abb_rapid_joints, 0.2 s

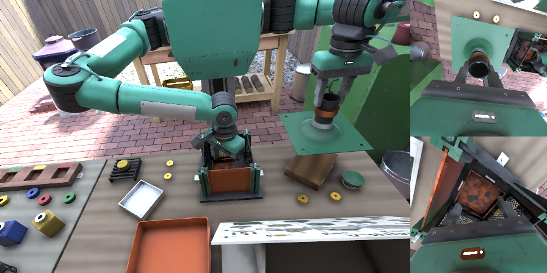R joints 88 18 -106 108 -97 75 -42, 475 4 890, 0 0 -100, -73 -69 0, 86. L joints 97 62 -84 124 99 -98 64, 461 275 1084, 0 0 -100, 0 -100 0, 44. Torso joints 654. Base. Camera 912 -6 1392, -75 -8 -65, 0 99 -12
T_ROB_R: MoveAbsJ [88.3,18.0,-105.7,107.8,-97.0,74.9,-42.3], vmax, fine, tool0;
T_ROB_R: g_MoveTo 85.8;
T_ROB_L: MoveAbsJ [96.5,61.8,-83.8,124.4,99.4,-97.9,63.6], vmax, fine, tool0;
T_ROB_L: g_MoveTo 43.6;
Set_torso [654.2];
Set_base [0.0,0.0,0.0];

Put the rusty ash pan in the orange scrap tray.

T_ROB_R: MoveAbsJ [88.3,18.1,-105.7,107.9,-97.0,74.9,-42.3], vmax, fine, tool0;
T_ROB_L: MoveAbsJ [96.7,61.7,-83.6,124.4,99.6,-98.1,63.7], vmax, fine, tool0;
T_ROB_L: g_MoveTo 33.6;
Set_base [0.1,-0.1,0.0];
